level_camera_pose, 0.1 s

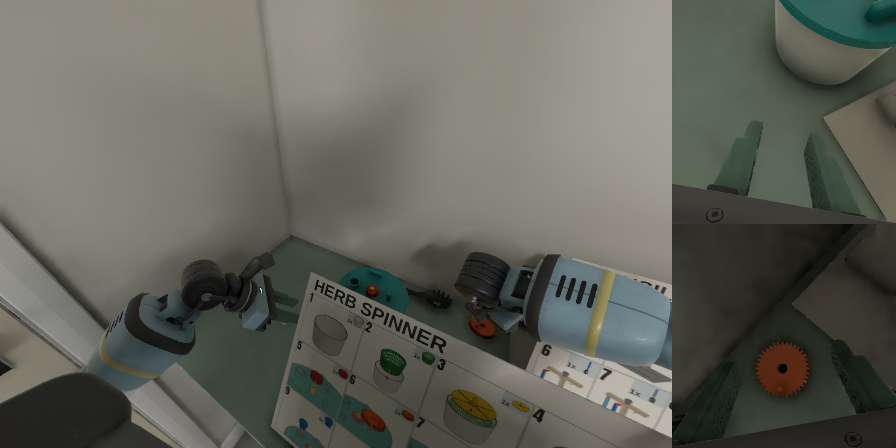R 362 476 327, 53 82 22, 39 -1 -92, 74. L -98 469 335, 66 71 25, 36 -1 -93, 36. Base. Head 21 34. Camera 546, 0 56 83, 100 0 0
R591619332553582522539499408074 L476617334566571525536499407036 B500500500 E500500

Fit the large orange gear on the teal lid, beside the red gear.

R591619332553582522540500408074 L469620336558575532549499413036
